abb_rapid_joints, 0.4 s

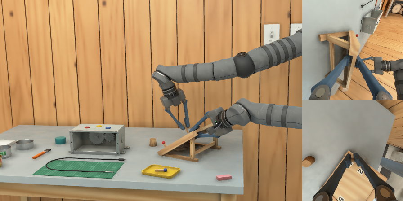R joints 71 5 79 42 52 125 9, 538 -520 81, -39 0 -92, -91 16 38, 6. L joints 46 -12 -59 55 68 -37 74, 592 -331 100, 32 -83 -45, 24 -39 89, 2. Camera 1393 1116 535, -39 -90 -18, -92 40 -3
T_ROB_R: MoveAbsJ [71.2,4.9,78.9,42.1,51.8,124.7,8.9], vmax, fine, tool0;
T_ROB_R: g_MoveTo 6.5;
T_ROB_L: MoveAbsJ [45.7,-12.5,-58.6,55.0,68.4,-36.5,74.1], vmax, fine, tool0;
T_ROB_L: g_MoveTo 2.2;

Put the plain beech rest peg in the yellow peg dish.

T_ROB_R: MoveAbsJ [73.8,-1.6,77.4,48.6,60.8,122.1,18.3], vmax, fine, tool0;
T_ROB_R: g_MoveTo 0.0;
T_ROB_L: MoveAbsJ [45.6,-12.8,-58.8,53.7,68.8,-36.6,73.3], vmax, fine, tool0;
T_ROB_L: g_MoveTo 0.2;
